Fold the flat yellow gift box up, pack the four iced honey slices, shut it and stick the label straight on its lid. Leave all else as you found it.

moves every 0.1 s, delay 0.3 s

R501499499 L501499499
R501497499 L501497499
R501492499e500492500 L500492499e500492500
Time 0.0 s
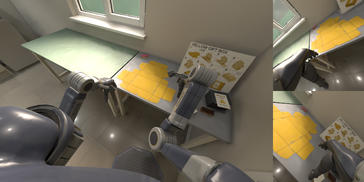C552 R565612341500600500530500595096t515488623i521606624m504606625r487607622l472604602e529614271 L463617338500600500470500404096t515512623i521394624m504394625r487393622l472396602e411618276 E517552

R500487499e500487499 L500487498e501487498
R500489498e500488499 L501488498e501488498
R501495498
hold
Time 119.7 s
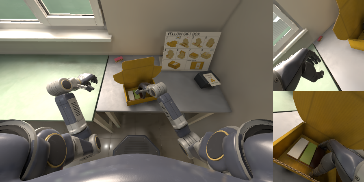C558 R512656342483598496477500597096t515491624i521602625m504602625r487603622l472602603e566630255 L432630343503599517482517403031t514476624i521430625m504429625r487429622l472427609e445631254 E500558

R503454496501499500500
R514457492504498498500
R527467487507497496500e507500493
R538480484510496494500
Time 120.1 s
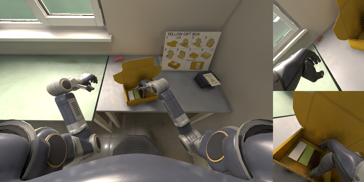C558 R512645342483598496477500597096t515491624i521602625m504602625r487603622l472602603e568629261 L432630343503599517482517403031t514476624i521430625m504429625r487429622l472427609e445631254 E500558

R542491483512495494500
R535496485510496495500
R525497490507497496500
R513499496504499497500
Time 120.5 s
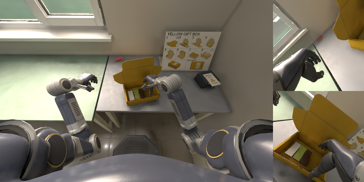C558 R523631337489599506472491596096t515491624i521602625m504602625r487603622l472602603e569629257 L432630343503599516482517403031t514476624i521430625m504429625r487429622l472427609e445631254 E500558

hold
R501500499
hold
hold
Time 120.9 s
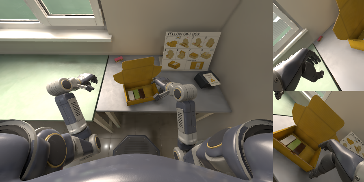C558 R534629333494598517468482593096t515491624i521602625m504602625r487603622l472602603e557632242 L432630344503599517482517403031t514476624i521430625m504429625r487429622l472427609e445631255 E500558

hold
R500500499
R499501499500499500500
hold
hold
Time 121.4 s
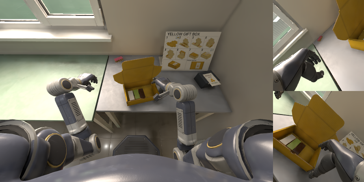C558 R534629333494598517468482593096t515491624i521602625m504602625r487603622l472602603e556632242 L432630343503599517482517403031t514476624i521430625m504429625r487429622l472427609e445631255 E500558

hold
B502503498
B506510494
B508515491
B507512492
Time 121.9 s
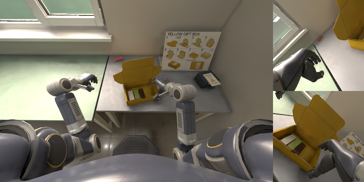C558 R534630333494598517467482593096t515491624i521602625m504602625r487603622l472602603e556632242 L432630343503599516482517403031t514476624i521430625m504429625r487429622l472427609e445631255 E500558

R498499499
B501501499
B500501499
B501502498
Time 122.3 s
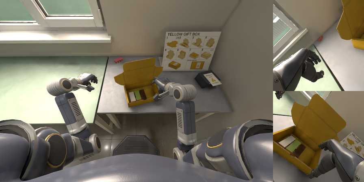C558 R534630333494598516467483593096t515491624i521602625m504602625r487603622l472602603e557632242 L432630343503599516482517403031t514476624i521430625m504429625r487429622l472427609e445631254 E500558

B502503498
B503504498
B503505497
B503506496
